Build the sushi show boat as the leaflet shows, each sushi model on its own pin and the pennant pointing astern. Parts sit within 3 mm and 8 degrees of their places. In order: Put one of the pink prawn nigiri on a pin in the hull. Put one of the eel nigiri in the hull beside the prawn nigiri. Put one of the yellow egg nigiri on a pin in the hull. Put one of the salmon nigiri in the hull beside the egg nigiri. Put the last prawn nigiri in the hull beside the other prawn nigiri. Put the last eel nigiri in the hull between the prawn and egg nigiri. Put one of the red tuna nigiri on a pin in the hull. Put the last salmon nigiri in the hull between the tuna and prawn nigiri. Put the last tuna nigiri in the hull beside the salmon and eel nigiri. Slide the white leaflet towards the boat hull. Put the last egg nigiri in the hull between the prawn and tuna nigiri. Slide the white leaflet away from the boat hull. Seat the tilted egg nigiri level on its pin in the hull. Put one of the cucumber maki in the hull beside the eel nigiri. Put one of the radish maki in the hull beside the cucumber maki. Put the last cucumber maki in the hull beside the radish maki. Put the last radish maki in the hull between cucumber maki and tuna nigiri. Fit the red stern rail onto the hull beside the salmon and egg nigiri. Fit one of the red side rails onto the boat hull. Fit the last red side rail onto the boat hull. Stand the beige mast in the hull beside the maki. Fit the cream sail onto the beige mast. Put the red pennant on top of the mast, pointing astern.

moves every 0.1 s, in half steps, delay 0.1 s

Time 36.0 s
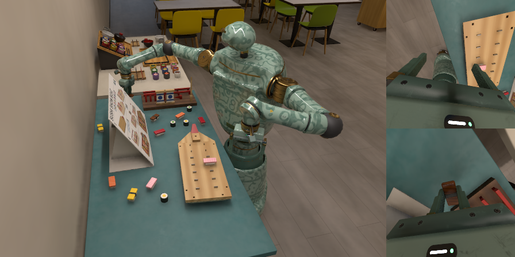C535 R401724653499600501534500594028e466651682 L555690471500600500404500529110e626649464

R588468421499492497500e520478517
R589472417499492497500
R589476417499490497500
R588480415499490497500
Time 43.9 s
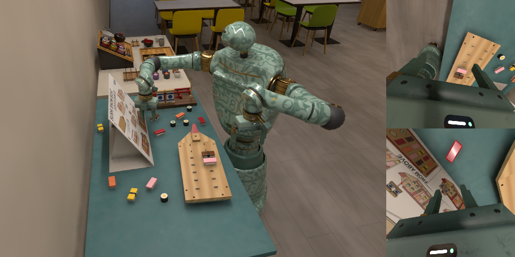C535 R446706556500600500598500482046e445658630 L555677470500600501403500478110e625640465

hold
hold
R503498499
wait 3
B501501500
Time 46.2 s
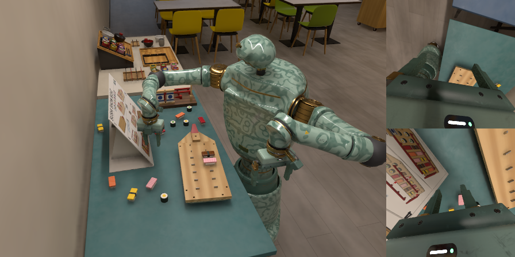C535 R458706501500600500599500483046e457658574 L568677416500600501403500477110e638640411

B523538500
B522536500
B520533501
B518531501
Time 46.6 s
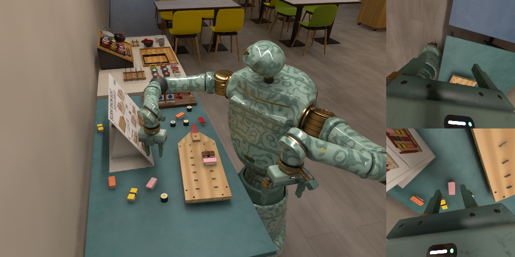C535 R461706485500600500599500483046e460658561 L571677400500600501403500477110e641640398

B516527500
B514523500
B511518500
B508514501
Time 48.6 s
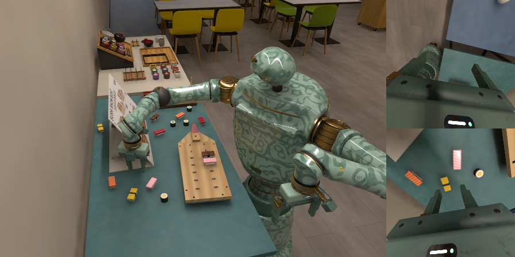C535 R444708463501600501599499484046e465659534 L575677384500600500403500477110e645640379

R453588489
R469590492499498504500
R484574497
R496552501
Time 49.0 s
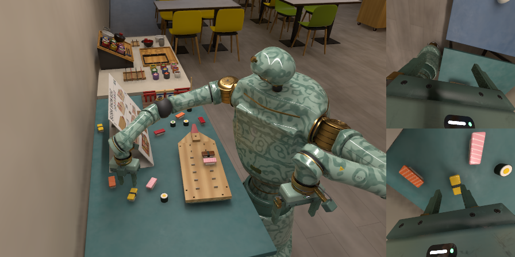C535 R435726460501600500599499485046e467668526 L575677384500600500403500477110e645640379

R499526502
hold
hold
hold
R511490493500498500500
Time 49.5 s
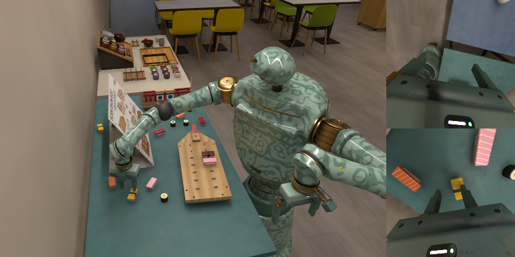C535 R435731460500600500599500485046e468672526 L575677384500600501403500477110e645640379

R519484485
R523492482500496500500
R519508485500496500500
R511510493
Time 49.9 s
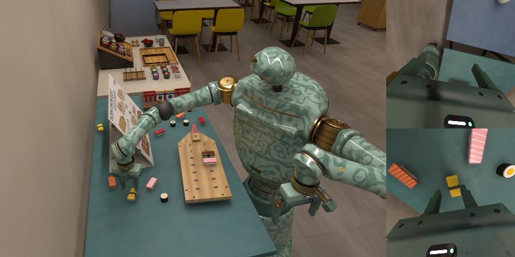C535 R438730458500600500599500487046e468672524 L575677384500600501403500477110e645640379

hold
R502498501
hold
R500502500
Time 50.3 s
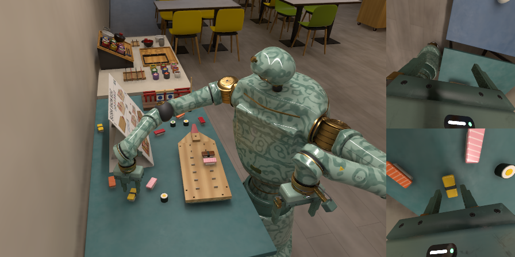C535 R439731457500600500599500487046e468672524 L575677384500600501403500477110e645640379

R499522502500498500500
R499540502
R499540502
R500530500
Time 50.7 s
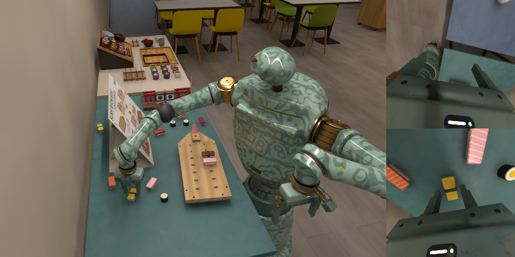C535 R439735457500600500599500488046e469674524 L575677384500600501403500477110e645640379

R502514501
hold
hold
R499498502500500500478
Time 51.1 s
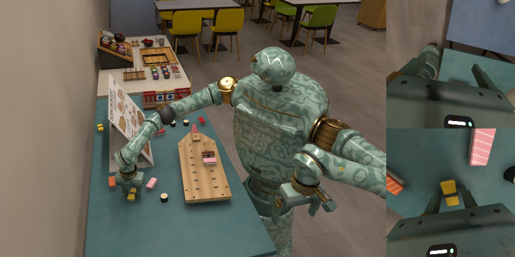C535 R439739457500600500599500488046e470676523 L575677384500600501403500477110e645640379

hold
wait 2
R502498501500500500494
hold
hold
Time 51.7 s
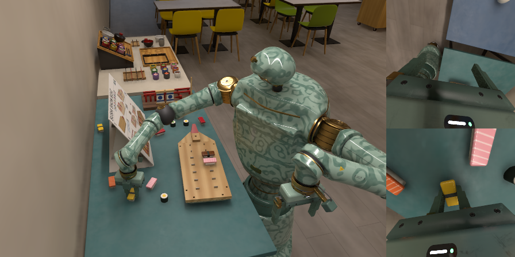C535 R439739457500600500599500488028e470676523 L575677384500600501403500477110e645640379

hold
R504474499500494500500
R513448500500484500500
R538426499500466500500
R567420500500448500500
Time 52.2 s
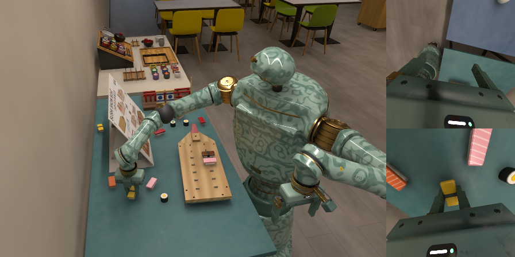C535 R440734457500600500600500493028e469674524 L575677384500600501403500477110e645640379

R584432501501436498500
R588448501501430498500
R588462501501428498500
R588470501501428498500
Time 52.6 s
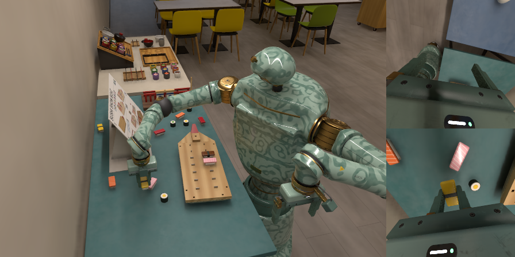C535 R458719457499600500591501542028e466669531 L575677384500600501403500477110e645640379

R584476501501428498500
R584480501501428498500
R587484502501428498500
R590488501501428498500
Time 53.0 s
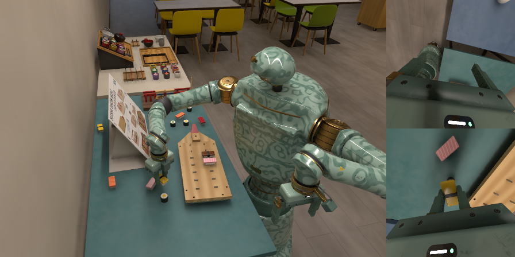C535 R475715458499600500558500581028e466669530 L575677384500600501403500477110e645640379

R594492500501428498500
R601498500499430497500
R606508502498434499500
R606520504500442500500
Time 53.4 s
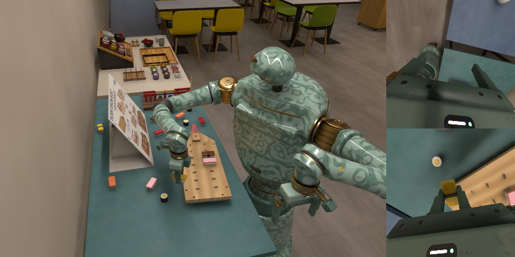C535 R495714458500600500511500599028e468671525 L575677384500600501403500477110e645640379

R577530503501462498500
R542534501501480498500
R515524500
R504508501
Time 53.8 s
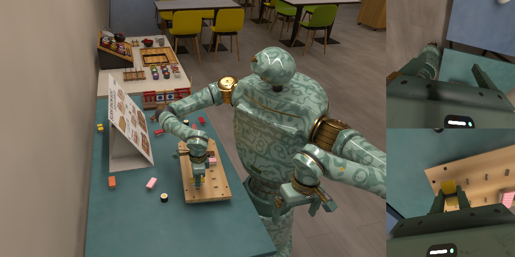C535 R509720459500600500485500599028e471677521 L575677384500600501403500477110e645640379

hold
hold
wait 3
R499500502
hold
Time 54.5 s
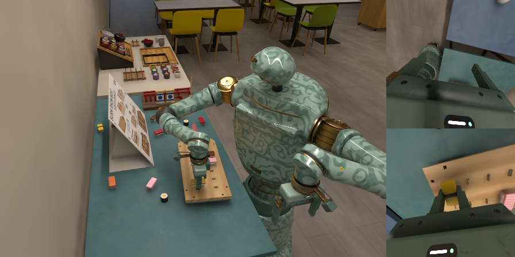C535 R509720459500600500486500599028e471677521 L575677384500600501403500477110e645640379

hold
R500498500
hold
R500500500
R499504497
R499508496
R499510497
